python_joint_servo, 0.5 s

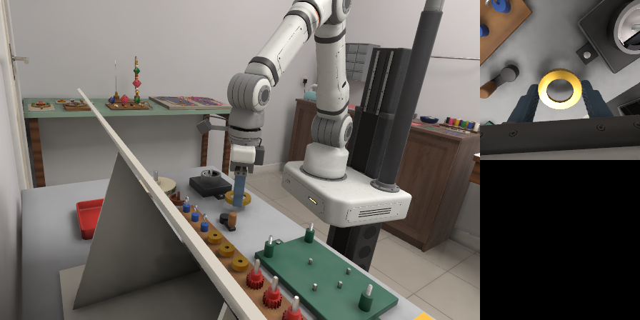R joints -31 24 108 0 48 53, 489 253 32, 0 0 -100, -38 -93 0, 57. Torso joints 353. Camera 738 821 323, -38 -87 -32, -93 36 10
arm.servo_j([-0.535, 0.417, 1.881, -0.005, 0.844, 0.924])
arm.gripper.move(0.057)
torso.move(0.353)

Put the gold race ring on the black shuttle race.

arm.servo_j([-0.370, 0.331, 1.871, 0.000, 0.942, 0.311])
arm.gripper.move(0.047)
